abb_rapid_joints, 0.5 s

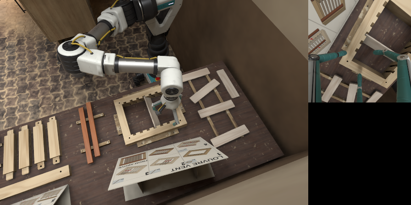R joints 124 49 -108 118 102 -83 -111, 581 -192 82, 0 0 -100, -100 6 0, 98, tips 0 -53 195, 49 28 196, -49 28 195. Torso joints 194. Base. Camera 891 -364 930, -43 14 -89, 40 91 -5
MoveAbsJ [124.3,48.5,-108.0,117.5,102.1,-82.7,-110.6], vmax, fine, tool0;
g_MoveTo 97.6;
Set_thumb [0.0,-53.4,195.0];
Set_index [48.6,28.0,195.7];
Set_middle [-48.5,28.0,195.4];
Set_torso [193.7];
Set_base [0.0,0.0,0.0];

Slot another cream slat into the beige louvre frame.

MoveAbsJ [124.2,48.1,-107.9,117.1,102.3,-82.6,-110.5], vmax, fine, tool0;
g_MoveTo 174.9;
Set_thumb [0.0,-95.0,199.6];
Set_index [81.8,47.2,199.4];
Set_middle [-82.2,47.3,199.9];
Set_base [0.0,0.1,0.0];
